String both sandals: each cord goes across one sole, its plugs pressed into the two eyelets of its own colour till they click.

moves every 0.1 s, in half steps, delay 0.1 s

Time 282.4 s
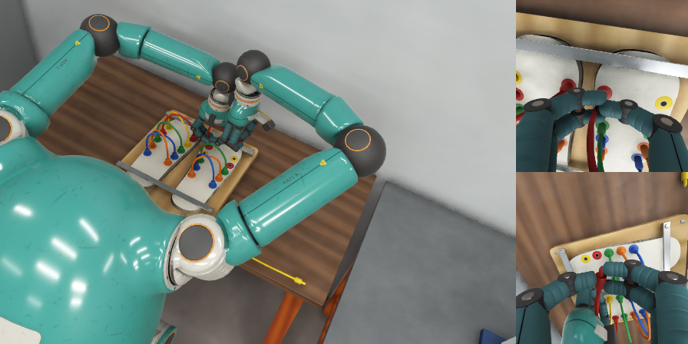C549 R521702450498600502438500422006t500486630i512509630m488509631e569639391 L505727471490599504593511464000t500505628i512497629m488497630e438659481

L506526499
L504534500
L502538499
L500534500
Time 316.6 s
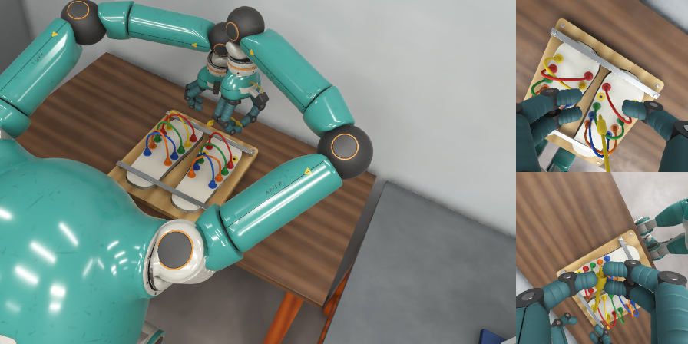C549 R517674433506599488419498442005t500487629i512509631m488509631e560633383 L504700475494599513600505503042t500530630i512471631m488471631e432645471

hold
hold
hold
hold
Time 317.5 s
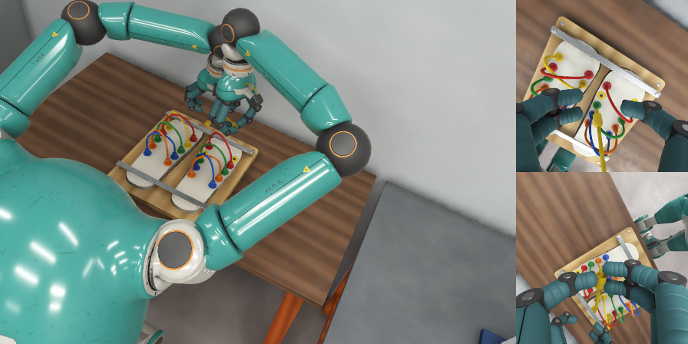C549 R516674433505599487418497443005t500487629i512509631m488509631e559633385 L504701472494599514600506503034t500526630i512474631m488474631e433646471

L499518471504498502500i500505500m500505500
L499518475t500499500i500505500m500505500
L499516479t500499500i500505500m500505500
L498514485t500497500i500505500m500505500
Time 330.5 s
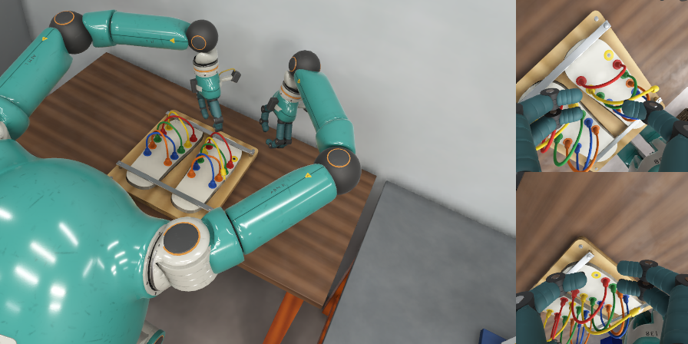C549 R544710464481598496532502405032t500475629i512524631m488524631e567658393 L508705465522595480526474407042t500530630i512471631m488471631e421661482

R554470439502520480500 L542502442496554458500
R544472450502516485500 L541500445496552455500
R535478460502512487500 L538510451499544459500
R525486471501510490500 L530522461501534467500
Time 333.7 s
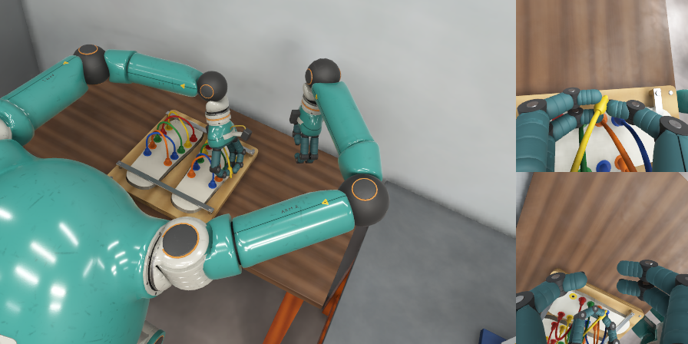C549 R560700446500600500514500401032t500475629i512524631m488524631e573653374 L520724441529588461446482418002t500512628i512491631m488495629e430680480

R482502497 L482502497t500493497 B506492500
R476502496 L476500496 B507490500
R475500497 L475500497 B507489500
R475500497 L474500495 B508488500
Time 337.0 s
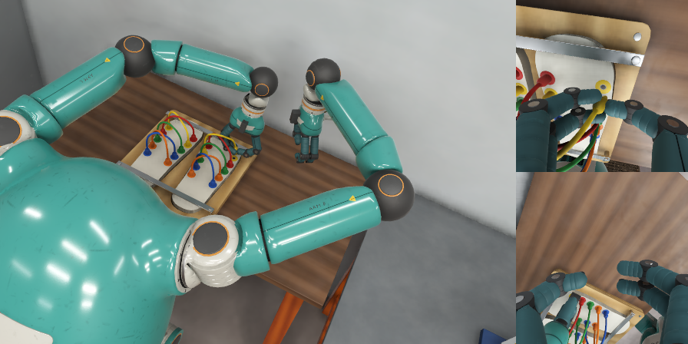C549 R560700447500600500514500401032t500475629i512524631m488524631e585652377 L523726461483598490592512463000t500511629i512491632m488497629e458663470

hold
hold
L502510503515504514500
L501520506530506526500
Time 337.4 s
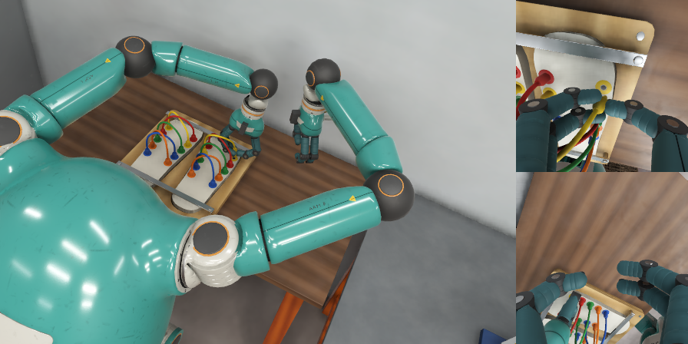C549 R560700447500600500514500401032t500475629i512524631m488524631e585652377 L523727461482598491592514464000t500511629i512491632m488497630e458664470

L501520502523504519500t500495497i500508496
L496514498
L496510498
L500510500
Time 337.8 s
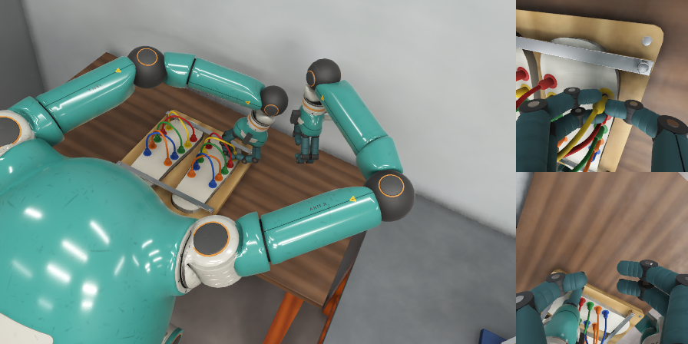C549 R560700447500600500514500401032t500475629i512524631m488524631e585652377 L522731462471596504589529464000t500511629i512491632m488497630e465664463

L502512499
L502514499t500494497m500503498
Li500509496
Lt500494497
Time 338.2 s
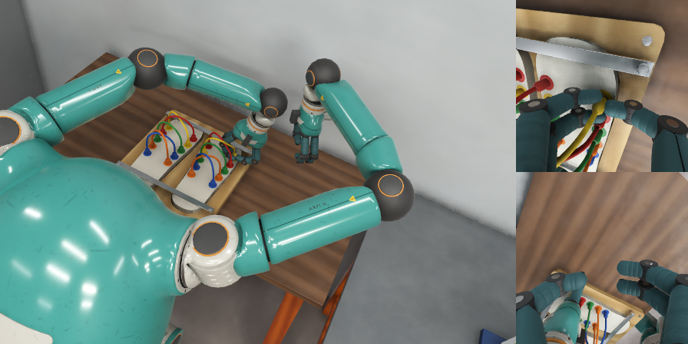C549 R560700447500600500514500401032t500475629i512524631m488524631e585652377 L522732461471596504589529464000t500510628i512492631m488497629e465665463

Li500509496
L500508500
hold
Lt500497499i500505497m500500499
Lt500501500i500499498m500494501
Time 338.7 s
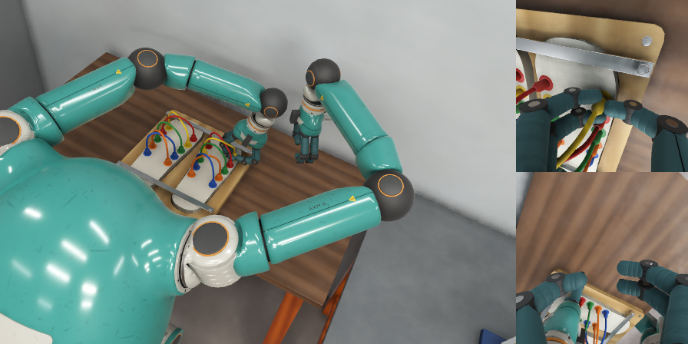C549 R560700446500600500514500401032t500475629i512524631m488524631e585652377 L522732462471596504589529464000t500510628i512492631m488497629e466665463

L500506500t500504501i500496499m500490501
Lt500505502i500496500m500490502
Lt500505502i500497500m500490502
Li500497500m500492502
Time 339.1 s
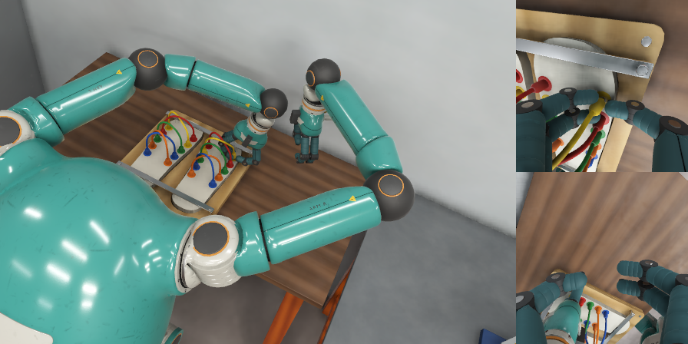C549 R560701447500600500514500401032t500475629i512524631m488524631e585652377 L523733462471596504589529464006t500512628i512488630m488489630e466666463

Li500498500
Lt500504502i500499500m500497501
L500496500499500494500t500504503i500501500m500499501
L500488500498500485500
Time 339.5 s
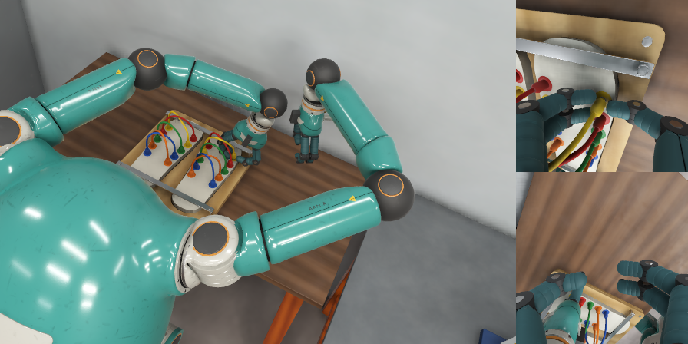C549 R560701447500600500514500401032t500475629i512524631m488524631e585652377 L523732461473596504589527464013t500515629i512486630m488483631e465665464

L499474503495500465500m500501500
L498466504492500451500t500499499
L497474502493500465500t500498499m500502499
L498492501496500486500m500502499
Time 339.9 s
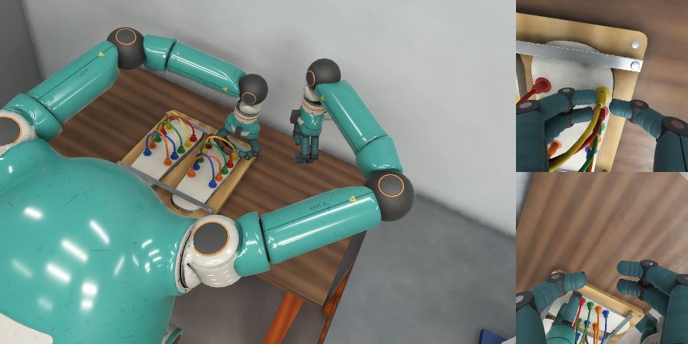C549 R560700447500600500514500401032t500475629i512524631m488524631e585652377 L523727462497600501593503464013t500516630i512487630m488484631e453661473

Lm500502499
L502500499m500502500
hold
L500498500501500502500t500496500i500504500m500504500
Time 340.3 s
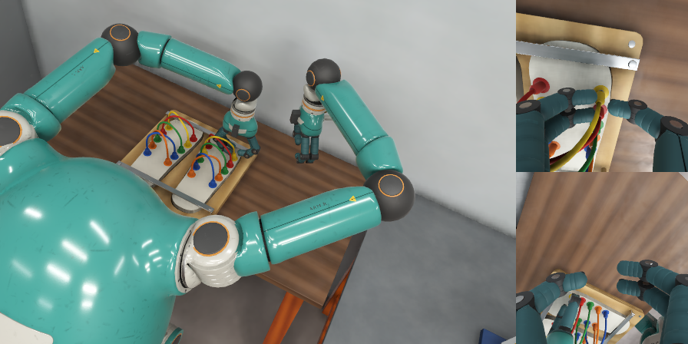C549 R560700447500600500514500401032t500475629i512524631m488524631e585652377 L523727462500600500593500463011t500515630i512487630m488487631e450660476

L497498499504500511500t500495500i500505500m500505500
L496496498509500518500t500495500i500505500m500505500
L499496498507500515500t500496500i500505500m500505500
Lt500496500i500505500m500505500
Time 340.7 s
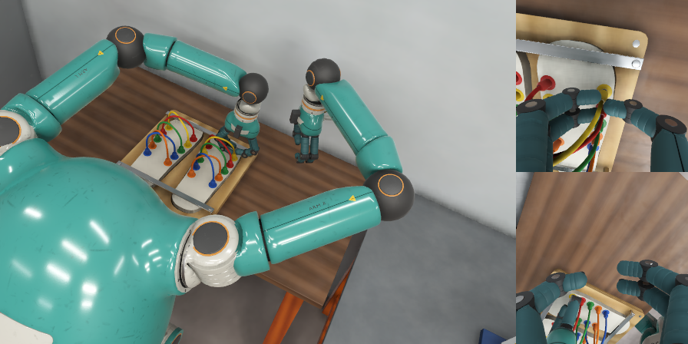C549 R560701447500600500514500401032t500475629i512524631m488524631e585652377 L522726462492600503593509463001t500510630i512491630m488492631e453660473

L500500500t500496500i500505500m500505500
Lt500495500i500505500m500505500
L500508500t500495499i500505500m500506499
L502516499t500499499i500501500m500502499
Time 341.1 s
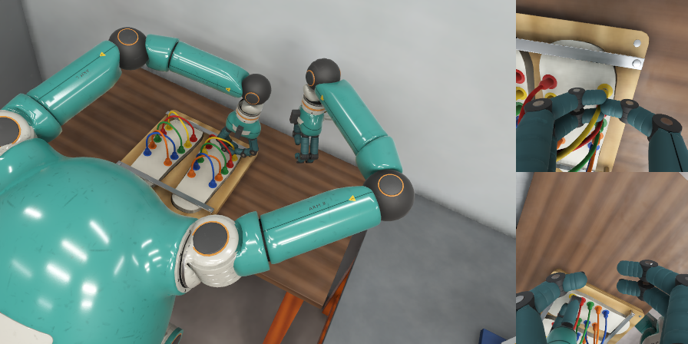C549 R560700447500600500514500401032t500475629i512524631m488524631e585652377 L523726462490599504593510464000t500506631i512497631m488496632e455659472

L504524500t500497498i500503499m500503498
L507530500t500495497i500504497m500504497
L505536501t500495498i500506497m500505497
L503540501
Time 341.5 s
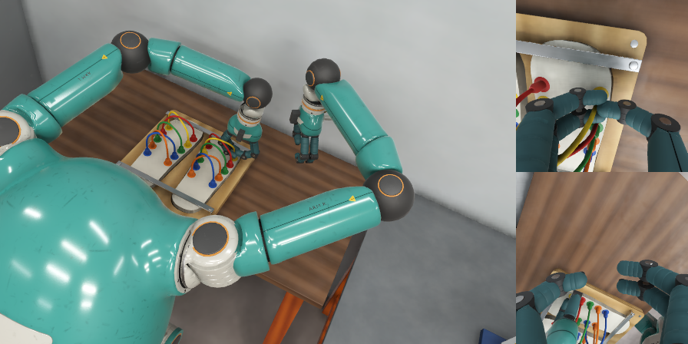C549 R560700446500600500514500401032t500475629i512524631m488524631e585652377 L524730462491599504593510464000t500503626i512498630m488498630e456662471

Li500505498
L497530499
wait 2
L498514501
L498502501497500499500t500503503i500498501m500498501
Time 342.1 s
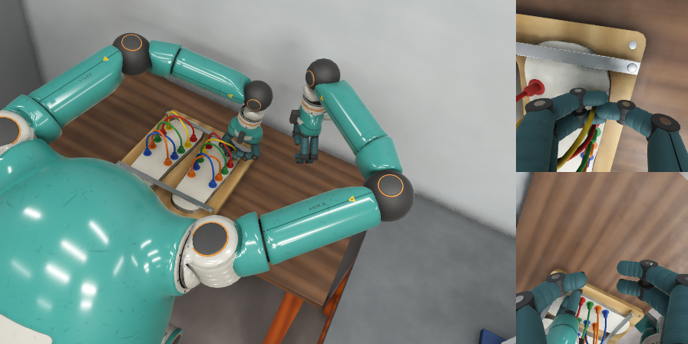C549 R560700446500600500514500401032t500475629i512524631m488524631e585652377 L524730462491599504593510464000t500502625i512498629m488498628e457662471

L494492501494500490500t500514504i500487502m500486502
R496500500 L489482502493500481500t500521504i500483501m500483501
R475500497501504509500 L490482503495500484500t500519503i500481501m500480501
R451502492501508518500 L498488504t500511501m500483500
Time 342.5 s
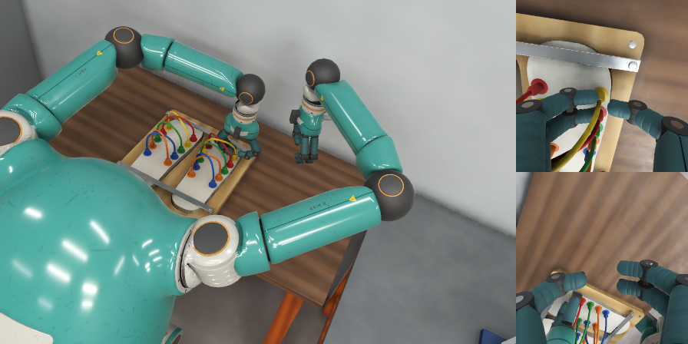C549 R559701447499600500514500401032t500475629i512524631m488524631e585652377 L523727462499600501593501464015t500518630i512485630m488486630e452661475

R427504488502512527500 L509488523t500504500m500487500
R410504486502516534500 L518476545i500498500m500491500
R400504485499518538500 L520448553
R400506485498516539500 L517422548500498500500m500501500
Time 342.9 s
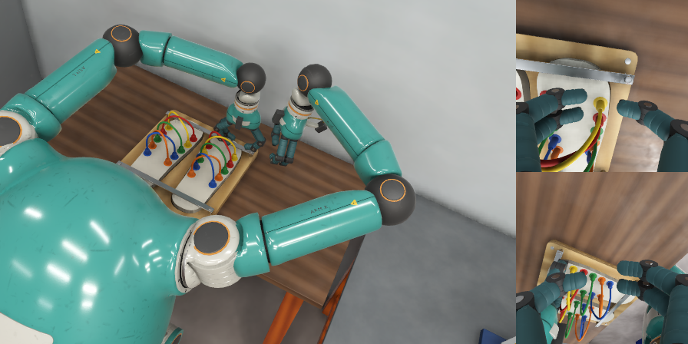C549 R541701444478597502503503400032t500475629i512524631m488524631e586653375 L526723469500600500593500464034t500525630i512476631m488471630e451661475

R410504486499514533500 L501406529499494498500m500505500
R426504489499512529500 L479406512496488498500e474448499
R441502491498508524500 L437438503489472493500m500504500
R456502494499506517500e501500497 L401476499481454488500
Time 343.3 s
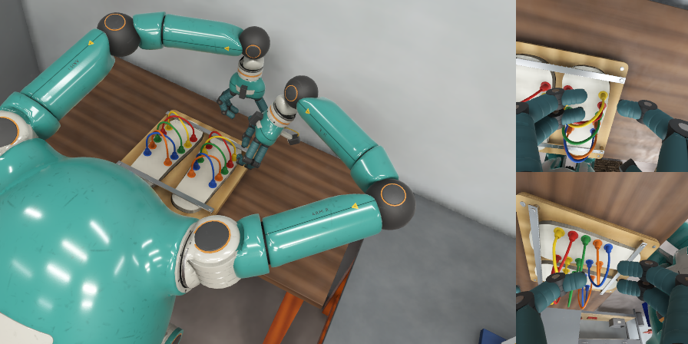C549 R523702441456590504493501400032t500475629i512524631m488524631e586656375 L524704474502600498595497470032t500525630i512476631m488475630e449652473

R476502498499504510500 L384498497477448488500
L380504495473446490500
L382504494470446493500
L382504494469448495500e353510512
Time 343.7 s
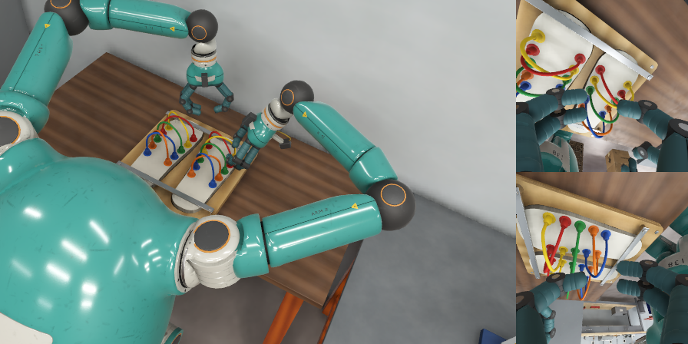C549 R518702440450586505491500400032t500475629i512524631m488524631e587656374 L496702473517597482598486516031t500525630i512476631m488476630e412651486

L382504494468450498500e354512497
L386502494468452498500e359512482
L399502495469456500500
L414502496473464502500
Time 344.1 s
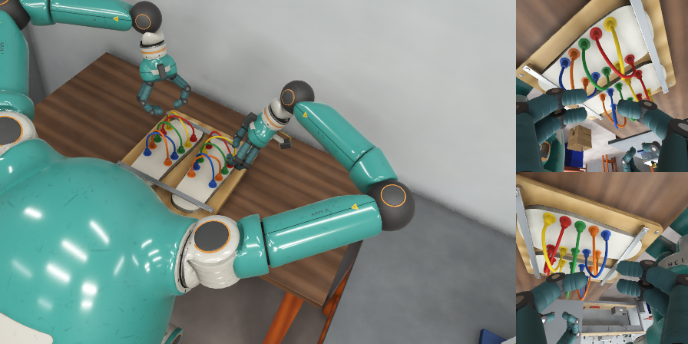C549 R518702440450586505491500400032t500475629i512524631m488524631e587656374 L474703472527591470587490549031t500525630i512476631m488476630e388653484

L433502498478474502500
L451502499484480500500
L474502499492490502500
L493500500497498502500
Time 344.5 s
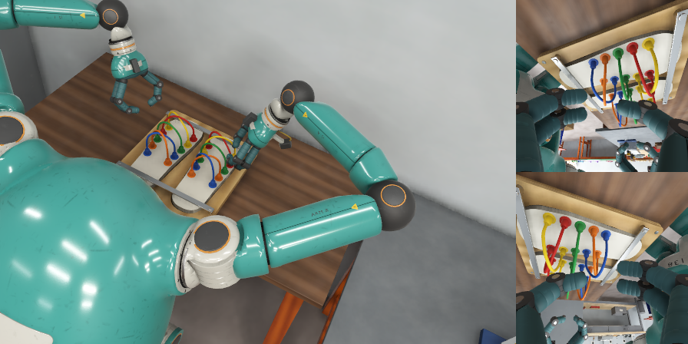C549 R518702440450586505491500400032t500475629i512524631m488524631e587656374 L461703471533587463576499565031t500525630i512476631m488476630e369655478

hold
hold
hold
hold
hold
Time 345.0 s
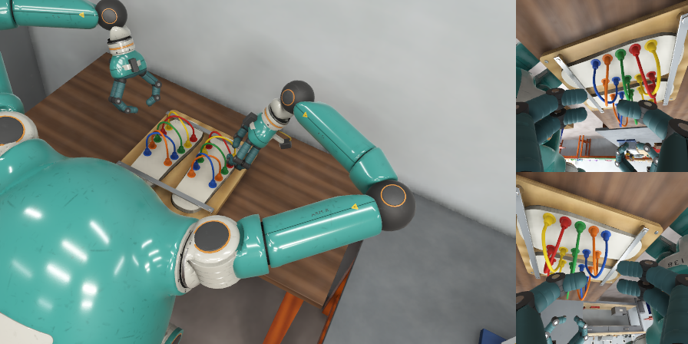C549 R518702440450587505491500400032t500475629i512524631m488524631e587656374 L461703471533586462576500565031t500525630i512476631m488476630e369656478

R499500498
hold
hold
hold
hold
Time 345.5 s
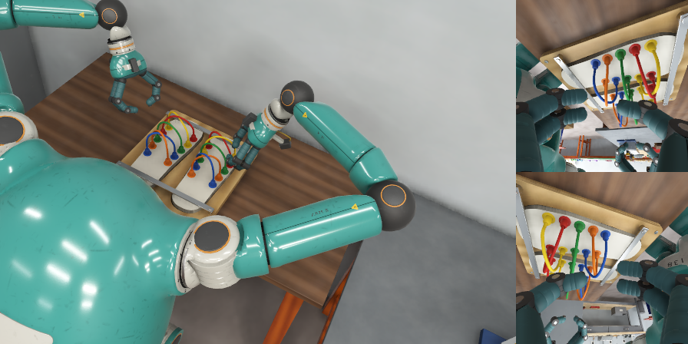C549 R518702440450587505491500400032t500475629i512524631m488524631e587656374 L461703471533587462576500565031t500525630i512476631m488476630e369655478

hold
hold
hold
hold
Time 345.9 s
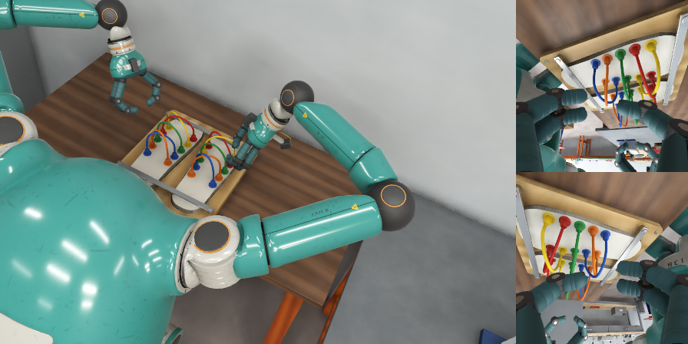C549 R518702440450587505491500400032t500475629i512524631m488524631e587656374 L461703471533587462576500565031t500525630i512476631m488476630e369655478

hold
hold
hold
hold
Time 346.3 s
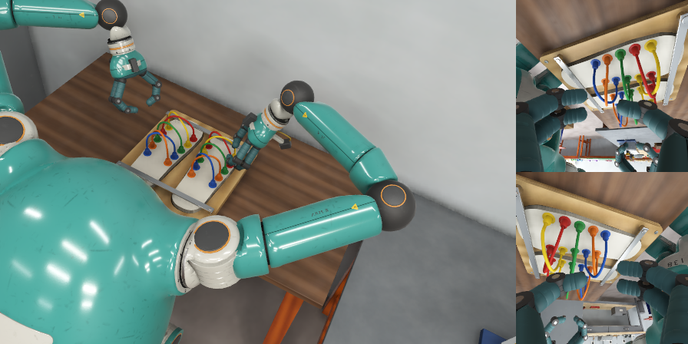C549 R518702440450587505491500400032t500475629i512524631m488524631e587656374 L461703471533587462576500565031t500525630i512476631m488476630e369655478

done
